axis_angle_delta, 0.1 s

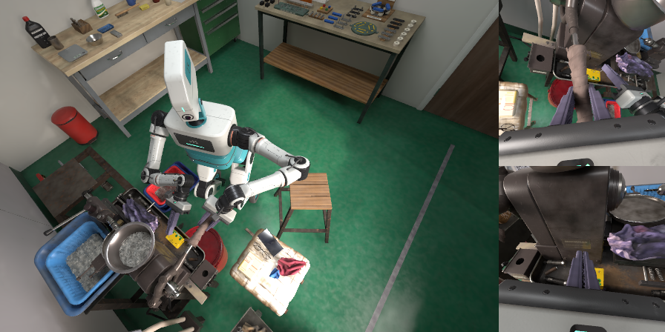R 554 10 142, 84 -11 -54, -27 -94 -23, 2. L 492 189 229, 38 -52 -76, -17 -85 49, 30. Base. Camera 673 532 1175, -47 -22 -85, -32 95 -7

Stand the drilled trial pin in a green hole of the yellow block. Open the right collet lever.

right position: 0.2 0.9 -3.6; rotation: -0.70 0.32 0.64 8.6; gripper: 0.0
left position: 0.0 -0.2 0.0; rotation: -0.56 0.51 0.65 0.6; gripper: 0.0
base: 0.0 0.0 0.0
